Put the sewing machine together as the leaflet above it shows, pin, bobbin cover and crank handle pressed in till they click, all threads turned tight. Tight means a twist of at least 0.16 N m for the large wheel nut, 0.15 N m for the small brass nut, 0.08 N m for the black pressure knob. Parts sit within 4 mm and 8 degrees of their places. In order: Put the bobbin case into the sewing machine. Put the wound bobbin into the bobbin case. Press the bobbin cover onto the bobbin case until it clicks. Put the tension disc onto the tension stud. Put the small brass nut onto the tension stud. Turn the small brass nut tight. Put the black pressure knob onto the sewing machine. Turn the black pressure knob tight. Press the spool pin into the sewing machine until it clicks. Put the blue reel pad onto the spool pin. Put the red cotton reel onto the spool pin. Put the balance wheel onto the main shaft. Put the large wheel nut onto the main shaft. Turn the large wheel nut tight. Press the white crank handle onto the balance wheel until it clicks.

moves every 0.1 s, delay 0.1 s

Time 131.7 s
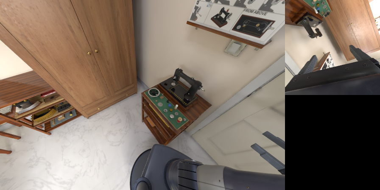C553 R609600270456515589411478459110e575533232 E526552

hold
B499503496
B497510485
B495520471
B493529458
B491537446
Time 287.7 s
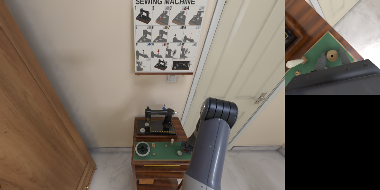C533 R588700354520591537588500453043e567564314 E500532

hold
R500500499500500500482
hold
hold
hold
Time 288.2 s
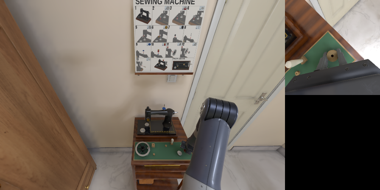C533 R588700354520591537588500453030e567564315 E500532

hold
R500500499500500500493
R500500500500500500504
hold
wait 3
R499487500
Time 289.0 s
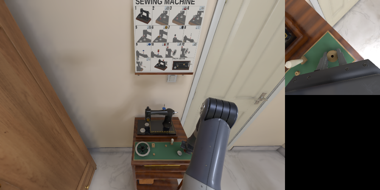C533 R588700354520591537588500453030e567564315 E500532

R497473502500499500500
R492463508500497500500
R486460516500495500500
R481456522500493500500
R477454525500492500500
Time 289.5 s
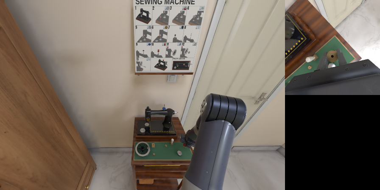C533 R583681360517591538591500459030e557551303 E500532

R477454526500492500500
R478454526500493500500
R478454525501493501500
R478454525501493501500
R478454525500493500500
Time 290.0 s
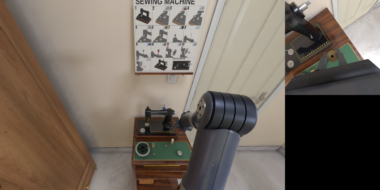C533 R571656375512591541596500472030e546543292 E500532

R479455526500494500500
R479455526500494500500
R479456527500494500500
R478458530500494500500
R478463533500494501500
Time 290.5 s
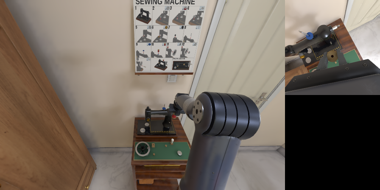C533 R559631390508591541599499483030e542542290 E500532

R479470535501495501500
R481476535501495500500
R484483532500496500500
R487487529500497500500
R490491523501498500500
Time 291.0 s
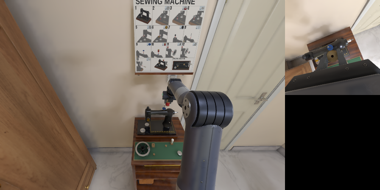C533 R550620408504591541600500491030e540548301 E500532

R493494517501498500500
R496497509
hold
hold
hold
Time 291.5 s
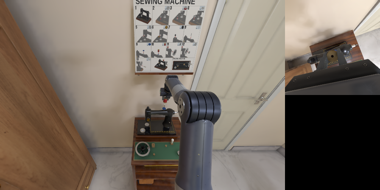C533 R547618413503591542600500493030e539550305 E500532

hold
R501499499
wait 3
R501505500
R501510501
R501510500500500499500
R500507499
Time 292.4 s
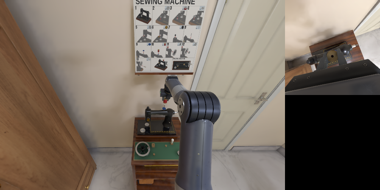C533 R548621414503591542600500493030e539550306 E500532

R500506499
R501507499
R501512499
R501517499
R500521499
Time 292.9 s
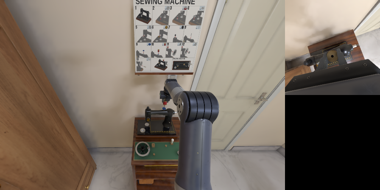C533 R548627414504591542600499493030e539551307 E500532

R500521499
R500518499
R501512499
R501506499
hold
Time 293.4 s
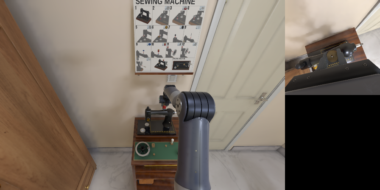C533 R548636414504591542600499493030e540553310 E500532

hold
R500500499500500500513
hold
R500499499
hold
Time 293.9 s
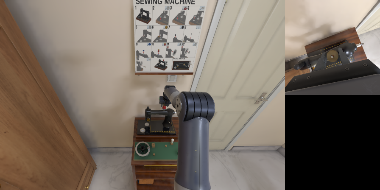C533 R548637414504591542600499493043e540553310 E500532

hold
hold
R500495486
R499492471
R498494458
R496503452500500501500
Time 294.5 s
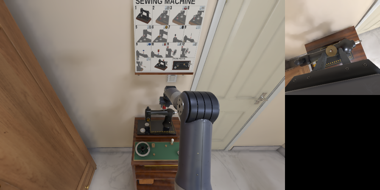C533 R547634406504591542600499493043e539547301 E500532

R489515452499499502500
R480525455497499502500
R471534461493500503500
R467538468489501504500
R466541472488501503500
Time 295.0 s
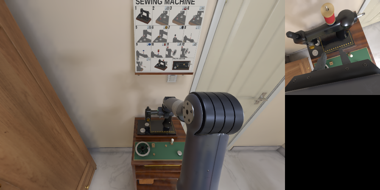C533 R537647383500593536600502493043e536543293 E500532

R465541473489500502500
R464541474490500502500
R465540474490499501500
R466539474490499500500
R466539474490499500500
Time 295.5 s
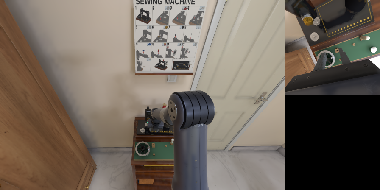C533 R517669369498599517600503493043e527549303 E500532

R468537476491499500500
R471534478492499499500
R477530482493499499500
R483527486495499499500
R489523491497499499500
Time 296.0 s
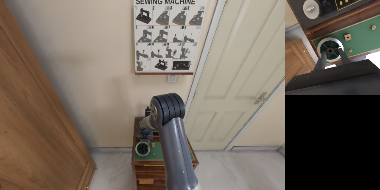C533 R502688358500600502600500494043e516559313 E500532

R494518495499498500500
R499510498
hold
hold
hold
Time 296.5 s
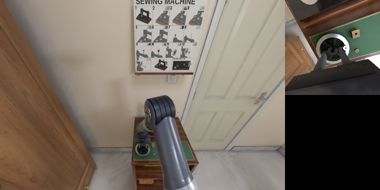C533 R500695356500600500600500496043e514562316 E500532

hold
R501507499
R501514499
R501515499
R501511499
R501506499
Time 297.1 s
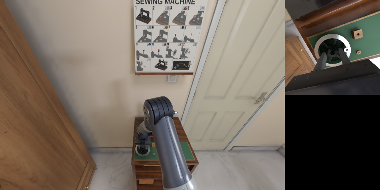C533 R500700356500600500600500496043e513566320 E500532

hold
hold
R500501500500500500460
R500501500500500500460
R500501500500500500460
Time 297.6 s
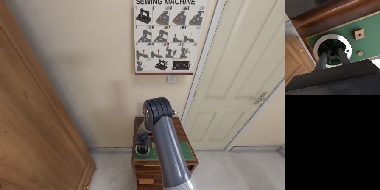C533 R500701356500600500600500496034e512566320 E500532

hold
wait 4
R501489499
R501477499
R501466500501499500500
R501461499501498500500
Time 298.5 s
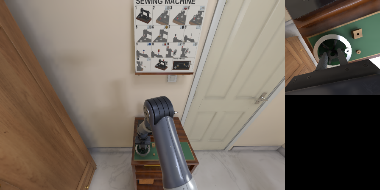C533 R500695355500600500600500496033e514561315 E500532

R500462499500498500500
R500467500500498500500
R500474500500498500500
R501480499500498501500
R501488499
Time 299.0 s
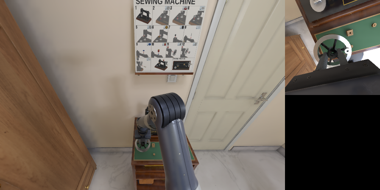C533 R500679356500600500600500500033e518552306 E500532

R501495499500500500500
hold
hold
hold
B500494500
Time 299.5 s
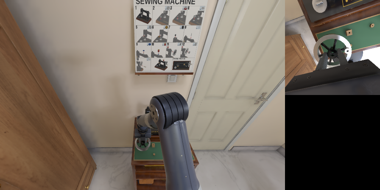C533 R500677356500600500600500500033e518552305 E500532

B500483500
B500471501
B500460502
B500451502
B500444501
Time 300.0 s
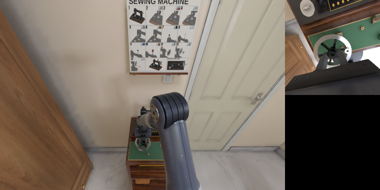C533 R500677356500600500600500500033e518552305 E500532

B501438502
B501435502
B500436502
B500437502
R500497499 B500441502
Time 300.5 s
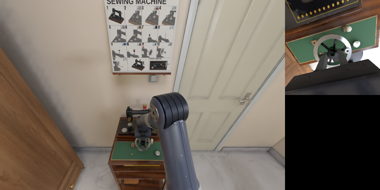C533 R500677356500600500600500500033e518552306 E500532

B500447502
B500456501
B500466501
B500477501
B500489501
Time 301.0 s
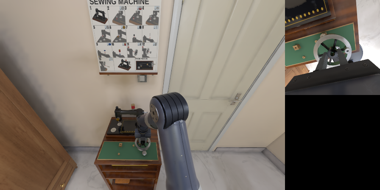C533 R499677356500600500600500500033e517552305 E500532

hold
hold
hold
hold
R509492506499500506500
